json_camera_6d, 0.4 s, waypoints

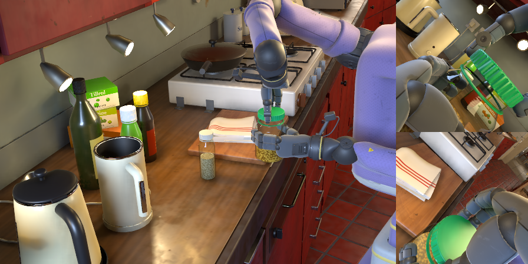R 187 -52 1219, 5 91 41, 34 -41 85, 59, tips 17 4 106, 26 78 107, 7 78 107. L 185 0 1252, -57 -33 75, 82 -28 50, 71, tips 17 6 105, 26 -81 108, 7 -81 108. Camera 666, -5 -91 -42
{"right": {"position": [0.187, -0.052, 1.219], "rotation": [-0.939, -0.098, 0.330, 0.341, -0.406, 0.848], "gripper": 0.059, "thumb": [0.017, 0.004, 0.106], "index": [0.026, 0.078, 0.107], "middle": [0.007, 0.078, 0.107]}, "left": {"position": [0.185, 0.000, 1.252], "rotation": [-0.045, -0.902, -0.429, 0.823, -0.277, 0.497], "gripper": 0.071, "thumb": [0.017, 0.006, 0.105], "index": [0.026, -0.081, 0.108], "middle": [0.007, -0.081, 0.108]}}

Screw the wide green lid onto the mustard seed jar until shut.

{"right": {"position": [0.188, -0.049, 1.221], "rotation": [-0.939, -0.096, 0.331, 0.341, -0.406, 0.848], "gripper": 0.044, "thumb": [0.018, 0.044, 0.098], "index": [0.026, 0.048, 0.100], "middle": [0.007, 0.062, 0.105]}, "left": {"position": [0.184, -0.002, 1.252], "rotation": [-0.054, -0.904, -0.424, 0.816, -0.285, 0.503], "gripper": 0.056, "thumb": [0.016, -0.015, 0.107], "index": [0.026, -0.049, 0.102], "middle": [0.007, -0.063, 0.107]}}
